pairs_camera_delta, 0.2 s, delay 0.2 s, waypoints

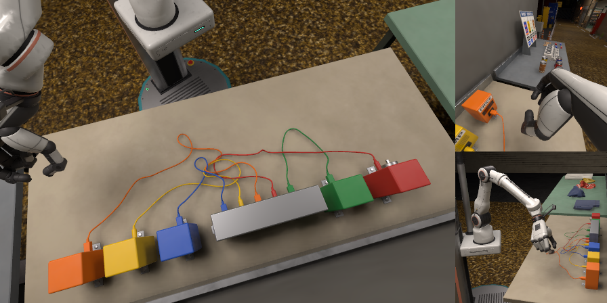R -433 61 517, 16 73 66, -97 25 -4, 17, tips 24 39 154, 24 94 156, 9 62 105, -14 57 94, -30 56 84. Base. Camera 1510, -4 -33 -94

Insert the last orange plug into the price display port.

done
